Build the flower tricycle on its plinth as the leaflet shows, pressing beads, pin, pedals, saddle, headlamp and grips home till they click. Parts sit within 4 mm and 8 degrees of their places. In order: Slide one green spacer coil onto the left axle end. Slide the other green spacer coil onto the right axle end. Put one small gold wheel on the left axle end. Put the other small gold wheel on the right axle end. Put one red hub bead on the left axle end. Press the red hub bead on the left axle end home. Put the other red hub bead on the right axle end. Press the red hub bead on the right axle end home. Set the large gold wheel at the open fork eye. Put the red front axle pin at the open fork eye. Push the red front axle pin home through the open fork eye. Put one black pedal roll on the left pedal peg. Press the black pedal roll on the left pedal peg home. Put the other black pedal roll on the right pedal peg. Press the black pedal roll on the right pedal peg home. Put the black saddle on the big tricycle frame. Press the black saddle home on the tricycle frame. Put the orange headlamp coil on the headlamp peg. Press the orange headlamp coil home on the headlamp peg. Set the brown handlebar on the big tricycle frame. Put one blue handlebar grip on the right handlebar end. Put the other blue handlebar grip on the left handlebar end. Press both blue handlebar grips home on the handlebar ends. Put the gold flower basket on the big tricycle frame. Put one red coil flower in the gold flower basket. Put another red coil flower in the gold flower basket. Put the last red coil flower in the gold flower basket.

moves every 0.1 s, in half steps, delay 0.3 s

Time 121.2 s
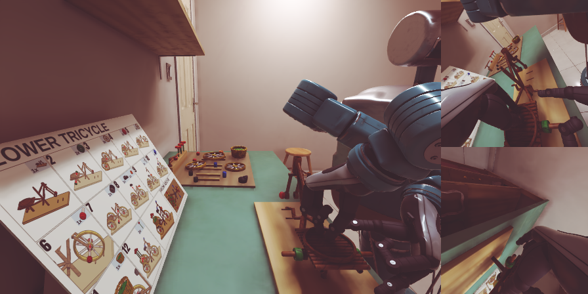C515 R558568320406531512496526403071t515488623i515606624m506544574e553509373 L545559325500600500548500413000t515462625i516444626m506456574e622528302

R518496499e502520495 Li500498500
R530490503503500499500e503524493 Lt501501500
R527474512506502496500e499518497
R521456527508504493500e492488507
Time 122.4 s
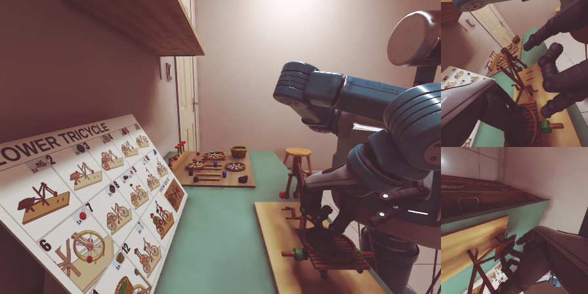C515 R563545336412541523495540408071t515488623i515606624m506544574e547495383 L545559325500600500548500412000t515462624i516443625m506456574e622528302

R439438576509504471500e442496617
R430448576503502469500e441516625
R423462577498502471500 Lt501503501
R418476579495500473500 Li499499501
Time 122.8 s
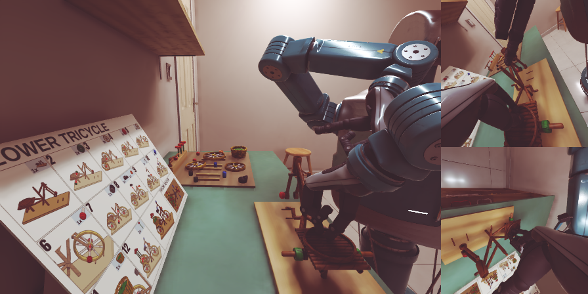C515 R555529353421553531499550413071t515488623i515606624m506544574e540480406 L545559325500600500548500412000t515462624i516443625m506456574e622528302

R417490581491498476500
R420502584488498479500
R423510586488498483500
R425516587487500485500 Lt501503500
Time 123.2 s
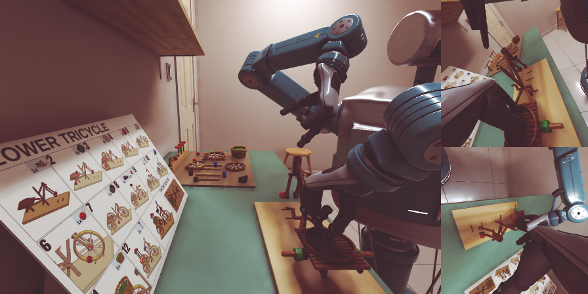C515 R540521369434569530510548413071t515488623i515606624m506544574e529486432 L545559325500600500548500412000t515462624i516443625m506456574e622528303

R428520590485500489500
R430522591486500492500
R433526593486502496500
R436530592486504498500
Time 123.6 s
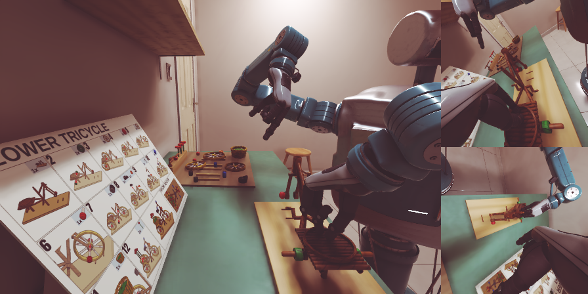C515 R524523387444580522517537409071t515488623i515606624m506544574e526503459 L545559325500600500548500412000t515462624i516444626m506456574e622528303

R438530593487506499500
R438532593487506500500 Lt500500501i499497501
R440534593488506503500e563560560 Le500504500
R442538592488508508500e563558551 Li499497500
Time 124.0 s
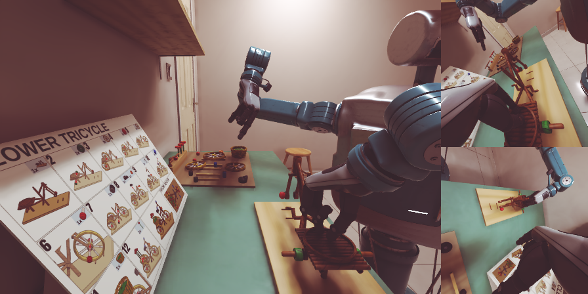C515 R511528406448584513518526405071t515488623i515606624m506544574e534518481 L545559325500600501548501412000t516464624i516444626m506456574e622528302

R444542589487512509500e565554545
R444546589488514512500e566548539
R445552587488516517500e564550529 Lt499501500
R446558581489516519500e565548525
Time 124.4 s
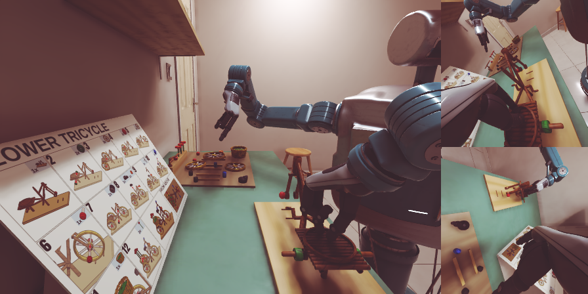C515 R498535426446584507513516402071t515488623i515606624m506544574e547531494 L545559325500600500548501412000t516463625i516444626m506456574e622528303

R448566575490518522500e562548517 Lt499501500
R451574570494520523500e560548512
R456574559494520522500e551550504 Lt499500500
R466570546496516518500 Li500500501
